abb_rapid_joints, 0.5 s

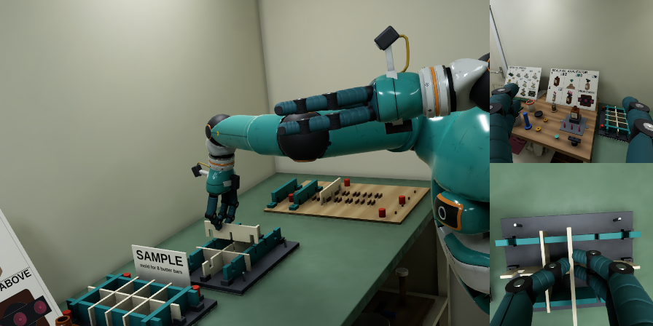R joints 128 3 111 106 87 74 -122, 480 -461 903, 9 -18 -98, -77 -63 4, 0, tips 0 -8 144, 12 7 146, -12 8 146. L joints 73 76 2 133 -119 64 -50, 512 169 1260, 86 -50 -7, -51 -86 -8, 126, tips 0 75 145, 12 -74 147, -12 -74 147. Torso joints 402. Base. Camera 789 851 1394, -27 -93 -25, -94 31 -11
T_ROB_R: MoveAbsJ [127.7,3.4,111.4,105.8,87.0,73.9,-121.5], vmax, fine, tool0;
T_ROB_R: g_MoveTo 0.0;
T_ROB_R: Set_thumb [0.0,-8.4,144.4];
T_ROB_R: Set_index [11.5,7.5,145.8];
T_ROB_R: Set_middle [-11.5,7.6,146.2];
T_ROB_L: MoveAbsJ [73.2,75.8,1.9,133.5,-118.6,63.6,-50.4], vmax, fine, tool0;
T_ROB_L: g_MoveTo 126.1;
T_ROB_L: Set_thumb [0.0,75.1,145.4];
T_ROB_L: Set_index [11.5,-74.1,146.5];
T_ROB_L: Set_middle [-11.5,-74.1,146.5];
Set_torso [402.2];
Set_base [0.0,0.0,0.0];

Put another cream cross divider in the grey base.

T_ROB_R: MoveAbsJ [127.0,3.9,112.0,105.1,87.3,74.3,-121.4], vmax, fine, tool0;
T_ROB_R: Set_thumb [0.0,13.7,131.9];
T_ROB_R: Set_index [11.5,-9.4,137.0];
T_ROB_R: Set_middle [-11.5,-9.9,137.5];
T_ROB_L: MoveAbsJ [73.1,75.8,2.0,133.5,-118.6,63.6,-50.4], vmax, fine, tool0;
